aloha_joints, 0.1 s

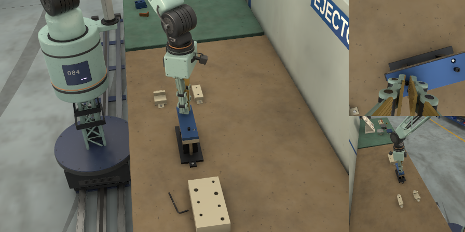R joints -26 42 90 0 47 148, 789 375 996, 0 0 -100, 85 -52 0, 8. Torso joints 145. Base. Camera 1993 100 1944, -77 15 -62, 25 97 -7
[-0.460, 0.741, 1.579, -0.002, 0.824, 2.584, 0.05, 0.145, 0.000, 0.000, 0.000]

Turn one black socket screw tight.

[-0.458, 0.738, 1.584, 0.004, 0.815, 2.917, 0.10, 0.145, 0.000, 0.000, 0.000]
